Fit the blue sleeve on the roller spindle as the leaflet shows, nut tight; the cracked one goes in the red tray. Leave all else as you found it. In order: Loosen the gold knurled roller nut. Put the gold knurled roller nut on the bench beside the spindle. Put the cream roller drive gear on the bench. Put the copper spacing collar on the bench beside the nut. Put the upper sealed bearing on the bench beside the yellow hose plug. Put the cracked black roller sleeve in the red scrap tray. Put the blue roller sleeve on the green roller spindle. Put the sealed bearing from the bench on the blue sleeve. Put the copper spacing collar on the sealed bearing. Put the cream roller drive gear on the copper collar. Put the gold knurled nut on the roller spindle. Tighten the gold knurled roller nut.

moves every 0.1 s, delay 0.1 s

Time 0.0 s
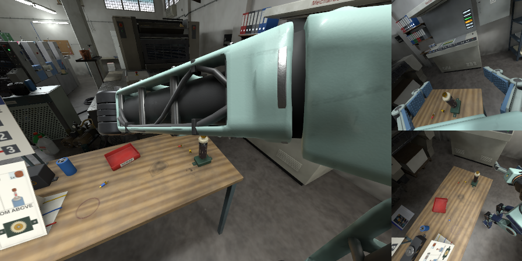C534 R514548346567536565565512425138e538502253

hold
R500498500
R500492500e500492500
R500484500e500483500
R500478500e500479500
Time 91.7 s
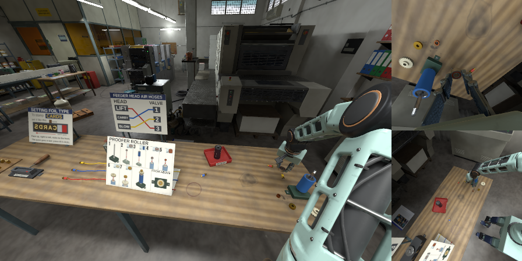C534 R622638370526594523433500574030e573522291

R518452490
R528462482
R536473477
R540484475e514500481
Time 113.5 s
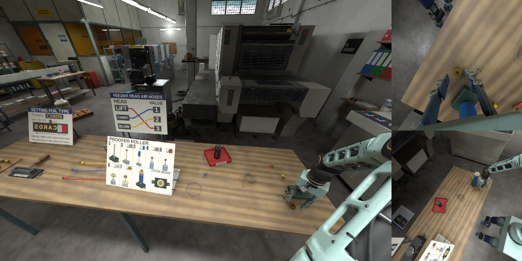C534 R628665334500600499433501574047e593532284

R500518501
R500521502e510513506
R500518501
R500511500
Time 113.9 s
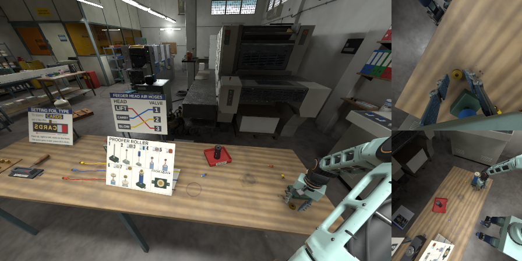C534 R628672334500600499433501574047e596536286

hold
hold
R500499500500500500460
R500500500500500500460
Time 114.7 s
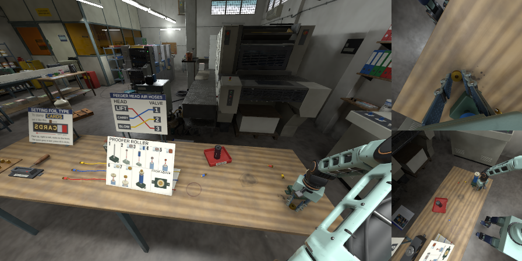C534 R628674335500600499433501574029e597537287

hold
hold
R500491500
R500481500
R500467500500498500500
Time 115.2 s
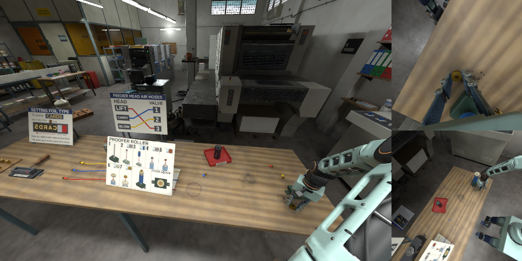C534 R628673334500600500433501574028e596536286

R500456500500495500500
R500450500500489501500
R499452500499484501500
R500452500499482500500
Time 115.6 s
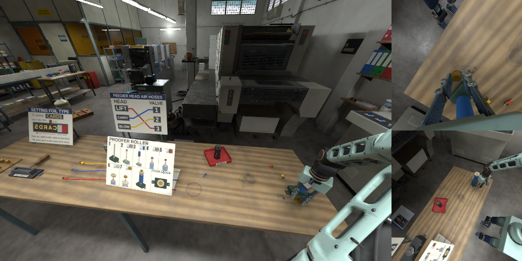C534 R628655335501600500426501568028e590527280

R501454501500482500500
R502457502500481501500e493490485
R504461504500481501500e496494488
R508467507500482500500e500498494
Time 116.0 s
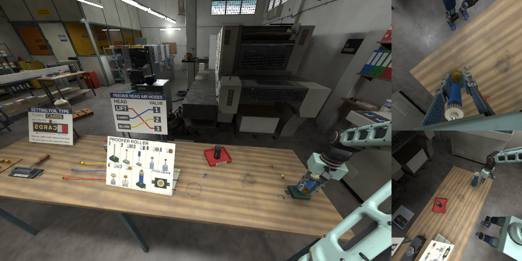C534 R628634335501600500410501544028e585520273

R510472510500482500500
R513479513499482500500
R516483515500481500500
R519488518500481500500
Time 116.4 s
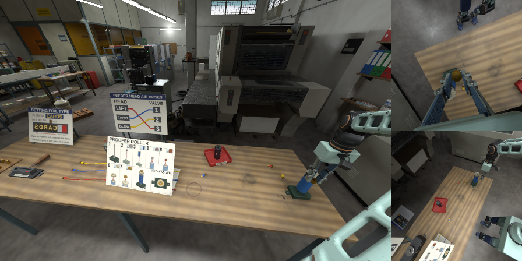C534 R633621339501600499402501518028e586521272

R520491520500482500500
R522496522500482500500
R523499522501482500500
R520501518501486499500
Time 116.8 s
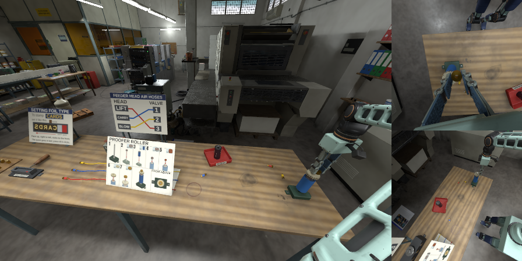C534 R642617347500600499401500489028e593529277

R514501513501490499500
R507500507
hold
hold
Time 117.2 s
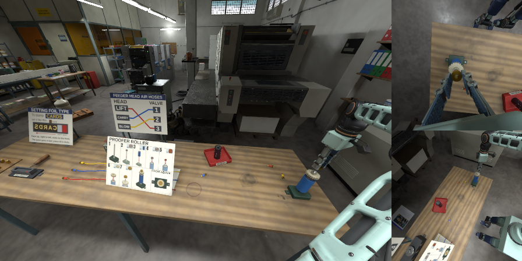C534 R648618353500600499404500474028e598536282

R500499500500500500500
hold
hold
R500507500
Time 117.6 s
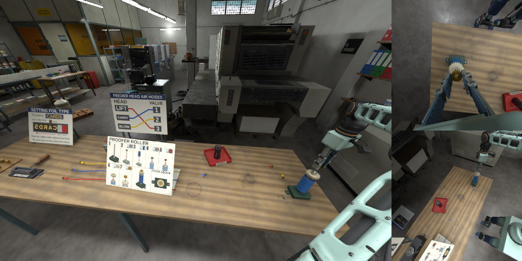C534 R648618353500600500404500474028e598536282

R500513500
R501513500
R501510500
R500508499
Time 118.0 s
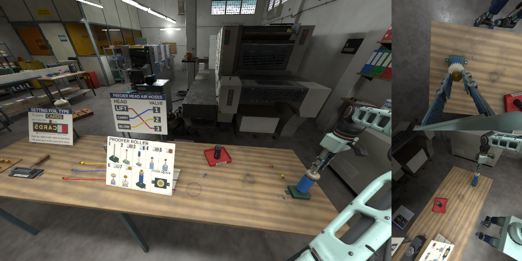C534 R648622353500600499404500474028e598537283

R500507500
R500504500
hold
hold
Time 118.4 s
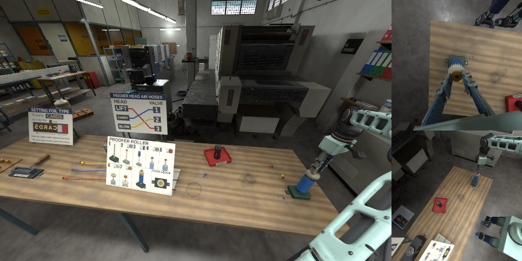C534 R648624353500600500404500474028e599537283

R500502500500522500500
R500502500500545500500e495498505
R500502500499553500500
R500502500499555500500
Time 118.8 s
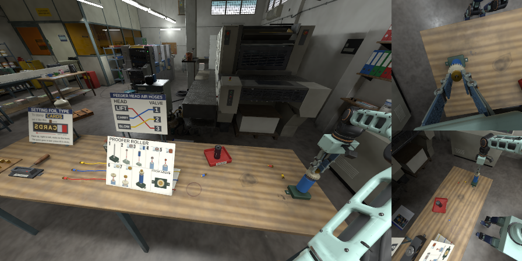C534 R648624353500600500401500516028e598536284

R500502500500555500500
R500502500500554500500
R500502501499554500500
R500502501499554500500e494498507
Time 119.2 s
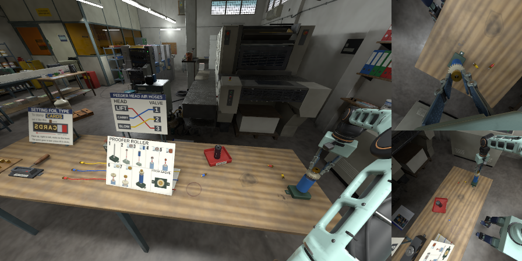C534 R649624353500600500444501583028e594534287

R500502501500554500500
R500502501500554500500
R500503501500554500500
R500503501500554500500
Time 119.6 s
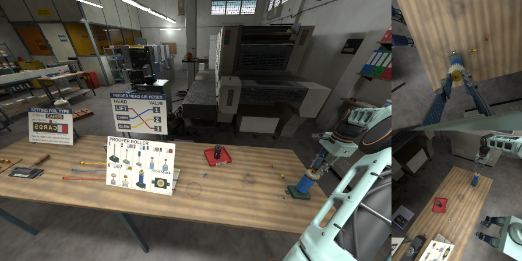C534 R649624353500600499522500597028e591534291

R500503501500554500500
R500503501500554500500
R500503502499554500500e494501508
R500503502499554500500
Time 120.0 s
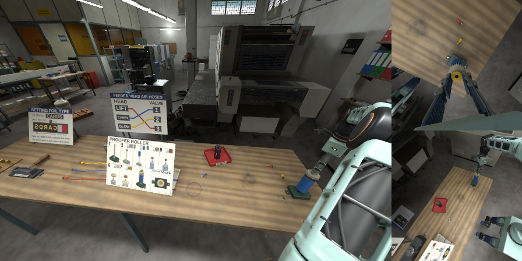C534 R649624353500600500586500551028e587533295

R500503502500555500500
R500503502500551500500
R501503502500532500500
hold
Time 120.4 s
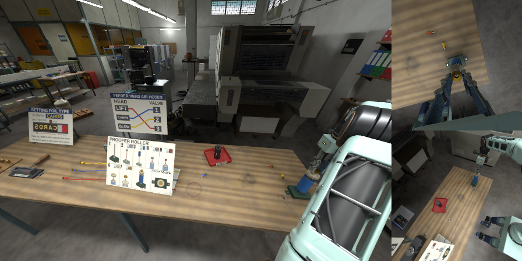C534 R648624353500600499598500478028e584533298

hold
hold
R501501501
hold
hold
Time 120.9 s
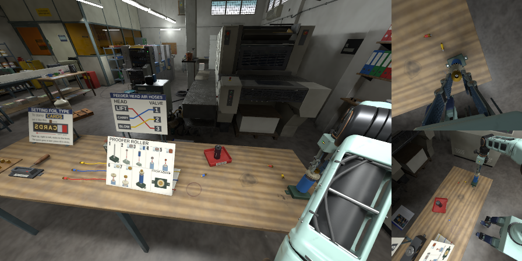C534 R648624353500600499597500474028e583533298

hold
R500500500
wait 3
R500500500500500500510
hold
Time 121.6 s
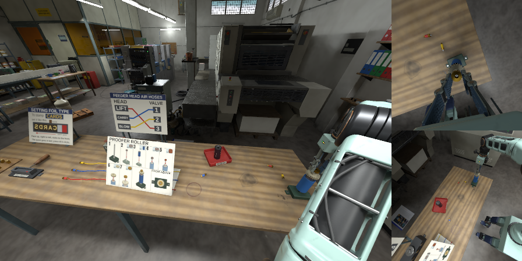C534 R648624353500600499597499474028e583532298

hold
hold
R500501500500495500500
R501502501500475500500
